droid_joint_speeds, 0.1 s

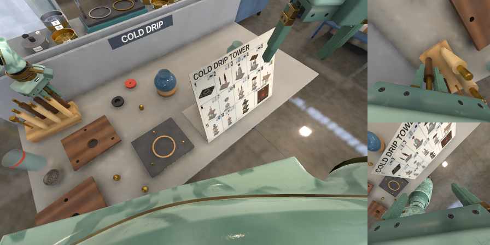R joints 124 72 -84 129 -117 136 19, 350 -306 1100, 0 0 -100, -18 -98 0, 110. L joints 82 34 -75 39 -133 97 36, 630 408 824, 1 0 -100, -88 47 -1, 21. Torso joints 280. Base. Camera 152 -16 1296, 45 -11 -89, -24 -97 0

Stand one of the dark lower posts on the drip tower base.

[0.00, 0.00, 0.00, 0.00, 0.00, 0.00, 0.00, 0.00, 0.00, 0.00, 0.00, 0.01, 0.00, 0.00, 0.01, 1.00, 0.000, 0.000, 0.000, 0.00]
